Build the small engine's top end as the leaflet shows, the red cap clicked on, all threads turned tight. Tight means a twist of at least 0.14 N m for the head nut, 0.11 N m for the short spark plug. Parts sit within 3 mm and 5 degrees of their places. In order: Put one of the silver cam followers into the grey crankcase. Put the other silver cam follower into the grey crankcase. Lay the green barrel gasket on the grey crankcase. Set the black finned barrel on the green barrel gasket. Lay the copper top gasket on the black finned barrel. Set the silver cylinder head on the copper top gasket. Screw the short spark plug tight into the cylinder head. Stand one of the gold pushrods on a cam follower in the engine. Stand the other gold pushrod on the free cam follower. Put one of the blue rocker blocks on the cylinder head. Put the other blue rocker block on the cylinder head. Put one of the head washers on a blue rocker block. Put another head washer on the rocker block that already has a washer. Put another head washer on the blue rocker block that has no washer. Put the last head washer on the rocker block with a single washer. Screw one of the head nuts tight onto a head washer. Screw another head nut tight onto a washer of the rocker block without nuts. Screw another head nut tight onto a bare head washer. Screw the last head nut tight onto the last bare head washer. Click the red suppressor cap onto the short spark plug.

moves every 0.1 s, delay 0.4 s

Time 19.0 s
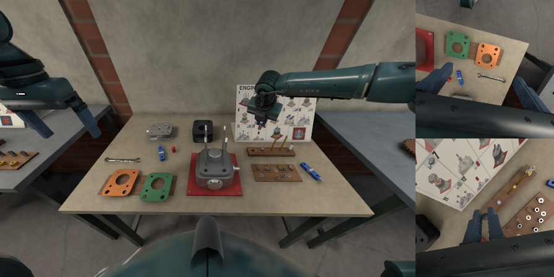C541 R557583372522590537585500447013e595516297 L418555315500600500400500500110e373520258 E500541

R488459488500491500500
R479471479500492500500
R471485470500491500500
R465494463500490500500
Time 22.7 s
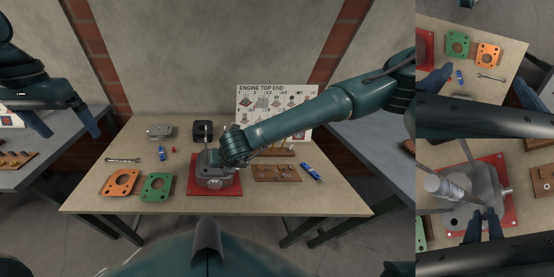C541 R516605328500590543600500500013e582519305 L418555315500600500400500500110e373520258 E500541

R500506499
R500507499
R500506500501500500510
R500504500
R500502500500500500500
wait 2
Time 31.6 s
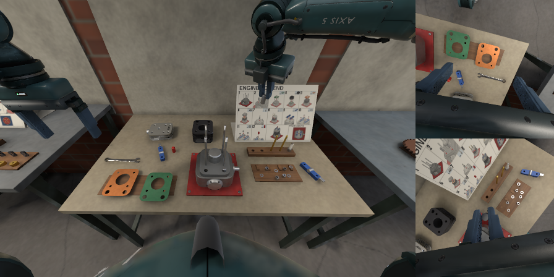C541 R542549354526590534579500438013e589500292 L418555315500600500400500500110e373520258 E500541

R454514473500476500500
R457522474500479500500
R462531477500482500500
R470540482500489501500
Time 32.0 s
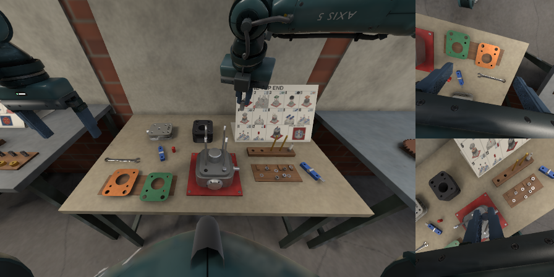C541 R519551341512590541597500474013e584498294 L418555315500600500400500500110e373520258 E500541

R478546486
R485550491e480515514
R491552495
R496554497
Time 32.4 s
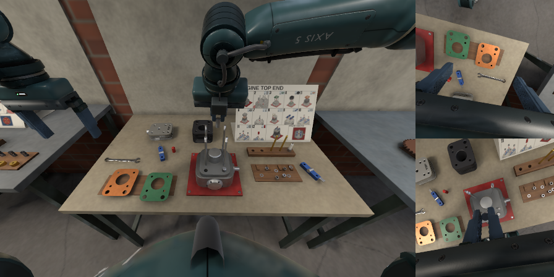C541 R504561331501590543600499498013e577501298 L418555315500600500400500500110e373520258 E500541

R499552499
R500542500
R500530500
R500516500
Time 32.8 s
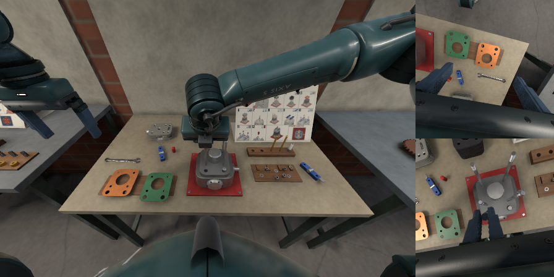C541 R499583328500590543600500499013e569510304 L418556315500600500400500500110e373520258 E500541

hold
hold
hold
hold
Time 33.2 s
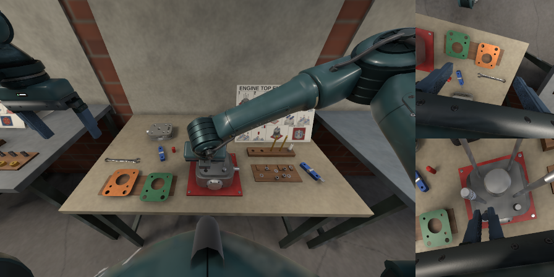C541 R499599327500590543600500499013e566517308 L418556315500600500400500500110e373520258 E500541

R501505502
R501510503500500499500
R500510502
R500508500
R500507499
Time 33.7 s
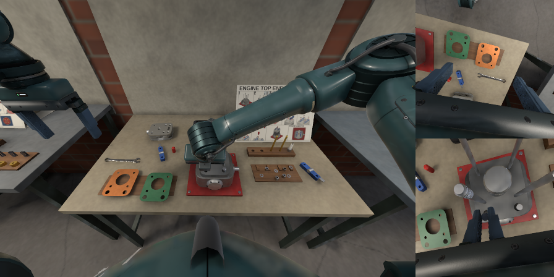C541 R499599328500590543600500499013e567518308 L418556315500600500400500500110e373520258 E500541

R500506499
R500503500
hold
hold
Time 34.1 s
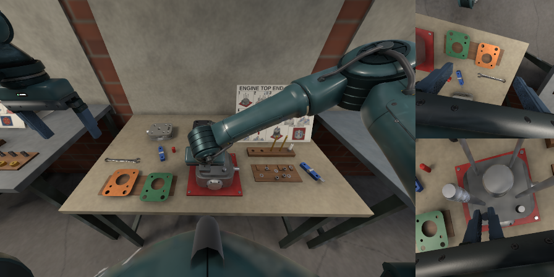C541 R499604328501590543600499499013e566520309 L418556315500600500400500500110e373520258 E500541

R500503500
R501506500501500500500
R501508500
R501507500500500501510
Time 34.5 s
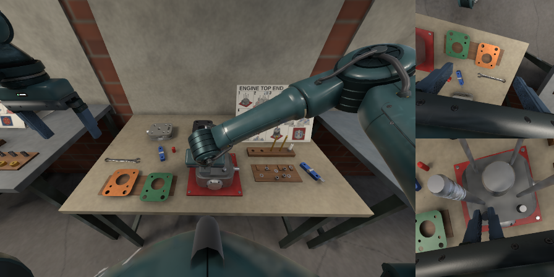C541 R499605328501590543600500499013e565520309 L418556315500600500400500500110e373520258 E500541

hold
R500501500500500500500
hold
hold
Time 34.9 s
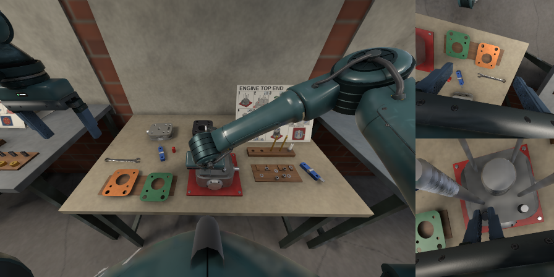C541 R499607328500590543600500499017e565522309 L418556315500600500400500500110e373520258 E500541

hold
R500487497 L510510500503500500500
R500473492 L520522500507500500500
R501465487e505474491 L528530499510500500500
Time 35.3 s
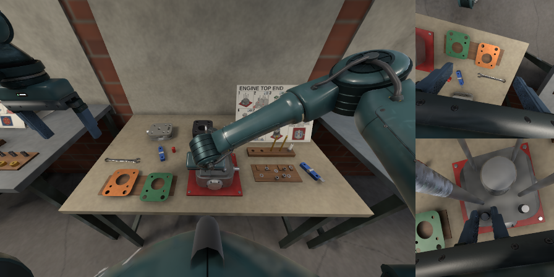C541 R499608328500590543600500499023e565522309 L418556315500600500400500500110e373520258 E500541

R504464485e509474490 L531534500512501500500
R516469488497500500500 L532537500513501500500
R530476493495500500500 L531539500513501500500
R541479496493500500500 L528541502512500500500e504503513
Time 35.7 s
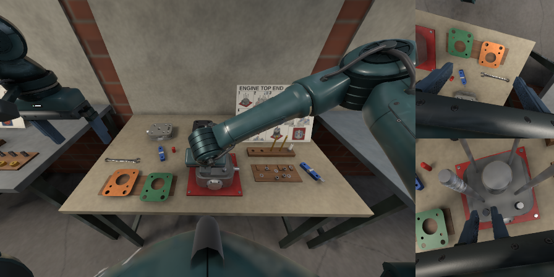C541 R499598325500590543600500500023e567516307 L425563315500600509400500499110e372522258 E500541

R546478496492500500500 L525542503512500499500e508502517
R548477496491500500500 L523543502509501499500
R549477496491500499500 L520545501506501500500
R549478496492500499500 L516547499
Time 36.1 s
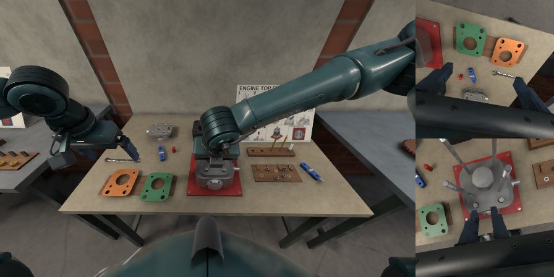C541 R510587321500593538600500500023e581510301 L438580316499596527400499500110e373523262 E500541

R549478496492501499500e542503467 L513548497
R549477495491501500500e537505466 L508547496501500500500e509527520
R549477496491500500500e533508467 L505545497
R549477496492500499500e528510469 L502536498
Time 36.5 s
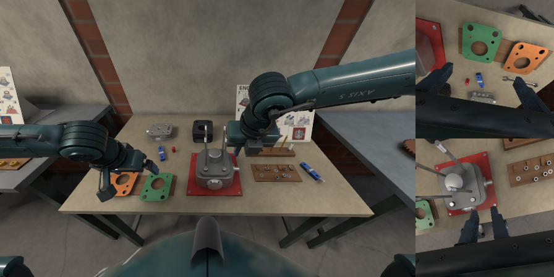C541 R531577320500597526600500500023e603510289 L447600316500593536400500501110e378527273 E500541

R549477496492500499500e523510471 L501526499
R549478496491500499500e519509474 L500513499
R550479496491500499500 L500504500
R550481496493501499500
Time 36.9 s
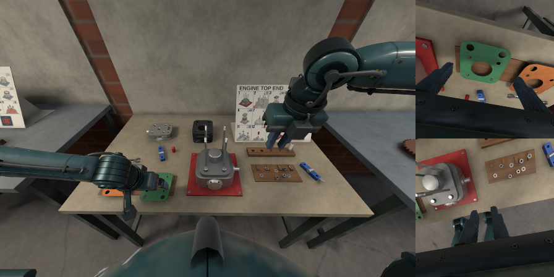C541 R554566317499599513600501500023e618513274 L450619315500593537400500501110e382537281 E500541

R546485496495501499500
R535494498
R522501500499500499500
R510503501
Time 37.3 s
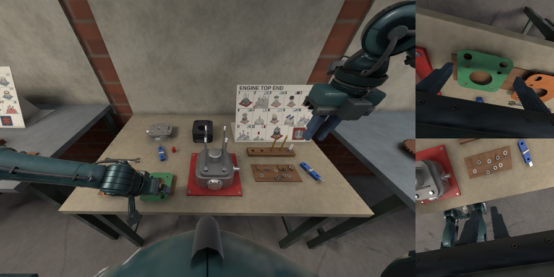C541 R572558316499600503600501500023e626518264 L450622315500593537400500501110e382538282 E500541

hold
hold
R500500500
L500501500
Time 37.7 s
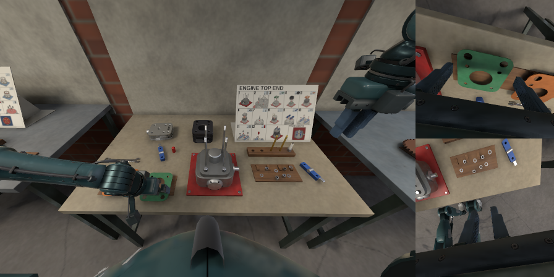C541 R583557315499600500600501500023e629522259 L450622315500593537400500501110e382538282 E500541

L501507503
L501513505e502511504
L501514504e501515501
R500500500e500497499 L500511501e499514500
L500506500500499500500
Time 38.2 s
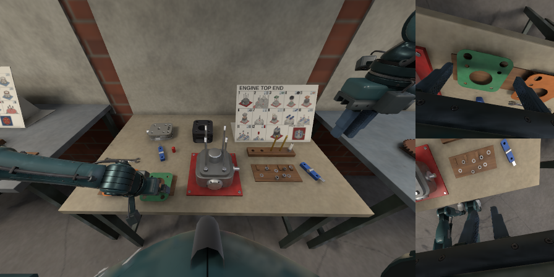C541 R583557316500600500600500500023e629521259 L450623316500593537400500501110e383539282 E500541

hold
L500500501500500500500
L500500500500500500486
L500500500
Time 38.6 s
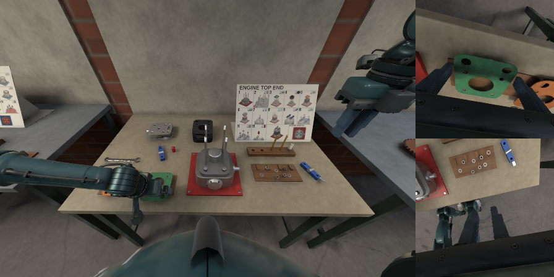C541 R583557315500600500600500500023e629521259 L450627317500593537400500500110e383544283 E500541

hold
hold
hold
hold
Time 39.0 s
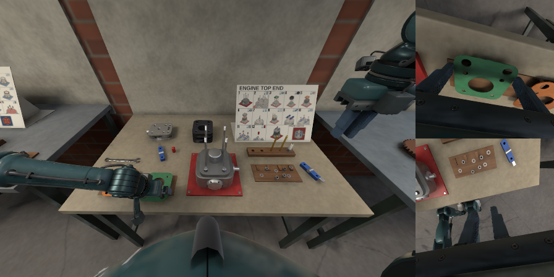C541 R583557315500600500600500500023e629521259 L450627317500593537400500500107e383544283 E500541

L500490500
L500478500
L500465500
L500457501
L501451501e493475490
L501448501e495474490
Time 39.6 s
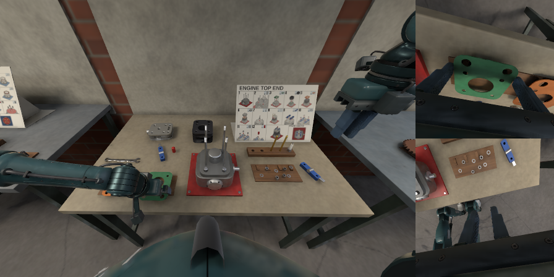C541 R583557315500600500600500500023e629521259 L450623317500593537400500500107e382542282 E500541

L504447501500501500500e498475492
L507448502e501476496
L512449504e506475502
L518451506e515474510
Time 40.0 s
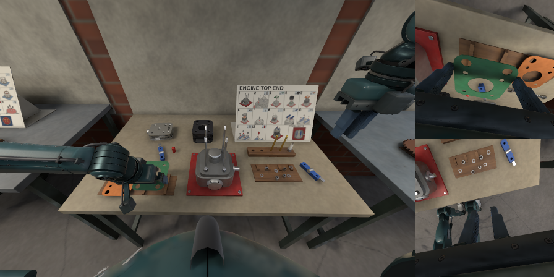C541 R583557315500600500600500500023e629521259 L450600317500593537400500500107e380532277 E500541

L527456508e521472517
L534462509
L541471511
L543479511
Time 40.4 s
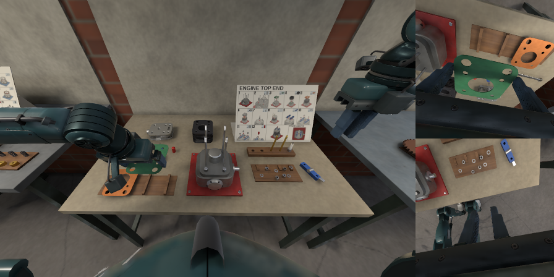C541 R583557315500600500600500500023e629521259 L455581318500593537400500501107e383522278 E500541

L535488509
L525494507
L520498506e518494510
L522499506e520493510
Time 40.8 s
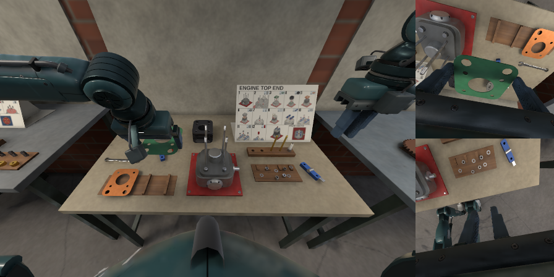C541 R583557315500600500600500500023e629521259 L471568322500593537400499501107e397511289 E500541

L533498509e531493514
L544498511e543495518
L550500513e548497518
L548502512e546499515
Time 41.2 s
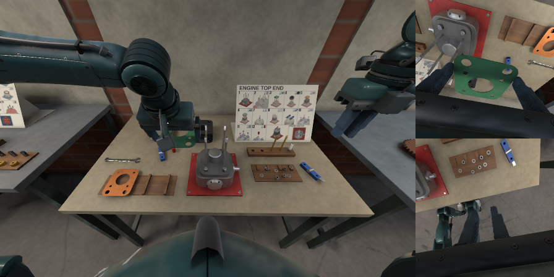C541 R583557315500600500600500500023e629521259 L482566325500593537400500501107e407509294 E500541

L536507509
L523510506
L510507503
hold
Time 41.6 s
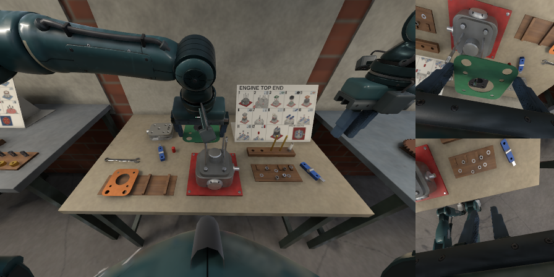C541 R583557315500600500600500500023e629521259 L501566329500593536400499501107e427507302 E500541

hold
hold
hold
L500505502
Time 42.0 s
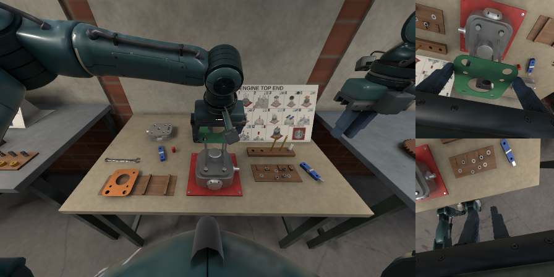C541 R583557315500600500600500500023e629521259 L507569331500593537400500501107e433509304 E500541

L501510504500499499500
L501510503
L500508501500499500500
L500507500
L500506500
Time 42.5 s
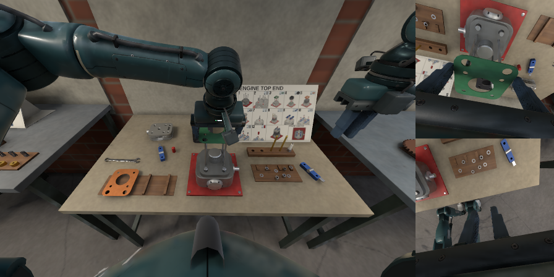C541 R583557315500600500600500500023e629521259 L508571332501593537400501500107e433510304 E500541

L500504500
hold
hold
hold
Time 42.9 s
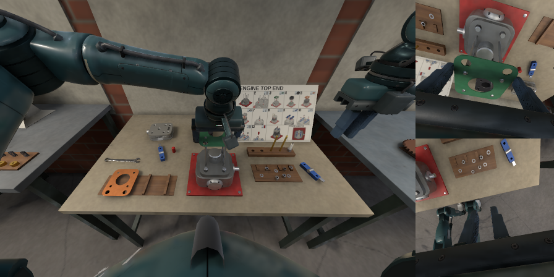C541 R583557315500600500600500500023e629521259 L508574332500593537400500500107e433511305 E500541

L500511500
L500523499
L500530499e503512505
L500531500e504511504
L500531500499500500500
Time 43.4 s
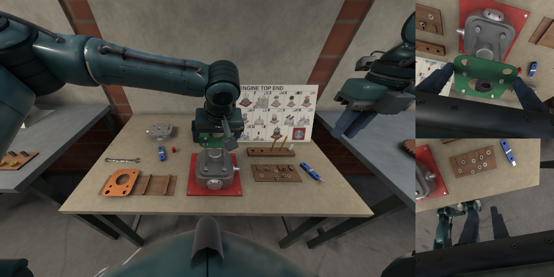C541 R583557315500600500600500500023e629521259 L508575332500593537400500500107e433512305 E500541

L500531499
L499531500
L500531500
L500527500
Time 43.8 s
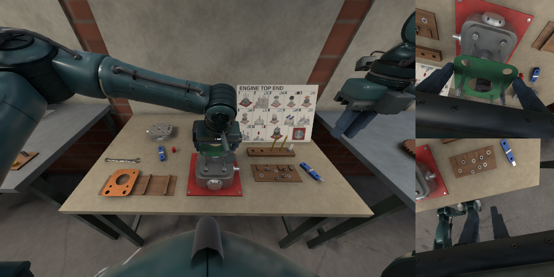C541 R583557315500600500600500500023e629521259 L508587332500593536400500500107e435518307 E500541

L500522499
L499517499e504507502
L500511500500500501510
L500506500
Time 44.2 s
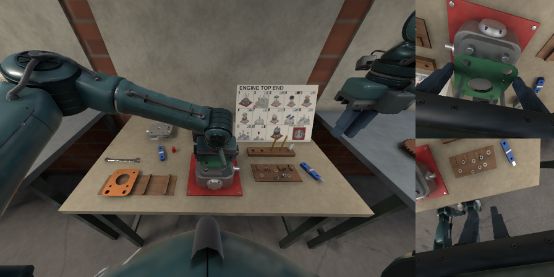C541 R583556315500600500600500500023e629521259 L508601332500593536400500500107e436525309 E500541

hold
hold
hold
L500486498
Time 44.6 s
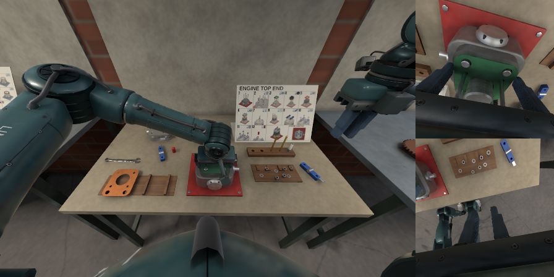C541 R583557315500600500600500500023e629521259 L508607332500593536400500500110e438528310 E500541

L500472496
L500463491
L500460487e494476493
L500462490499500499500e494477492
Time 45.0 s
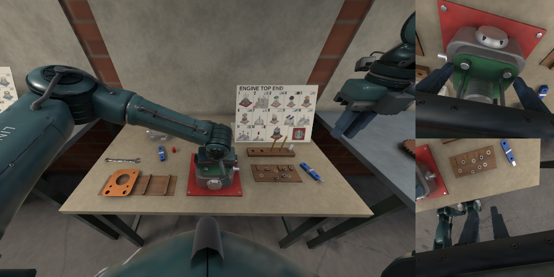C541 R583557315500600500600500500023e629521259 L508605331499593536400500500110e438527310 E500541

L500464495498500499500
L496459498496500500500
L492452498495500500500
L485450497494500500500
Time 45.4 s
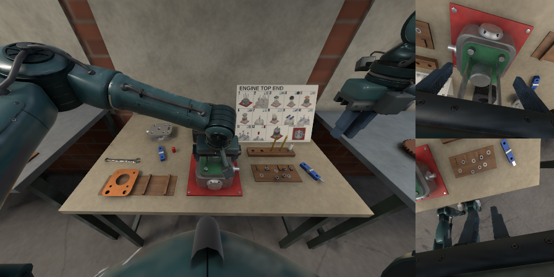C541 R583557315500600500600500500023e629521259 L507587327500594535400500500110e435517307 E500541

L477452497494500500500e477481487
L468458496494500500500
L460466495495500500500
L453476494495500500500
